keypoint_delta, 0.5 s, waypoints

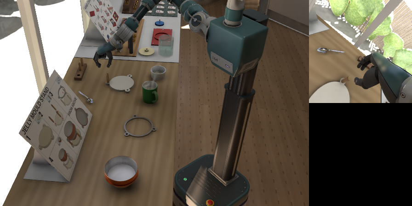R -258 1050 1620, -7 100 0, -100 -7 1, 30, tips 14 24 125, 24 69 125, 6 69 125, -10 40 65, -21 39 60. Base. Camera 1168, 1 63 78, 100 -2 0

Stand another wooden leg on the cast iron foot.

R356506586511499498503501509t500500500i500500500m500500500r500500500l500500500
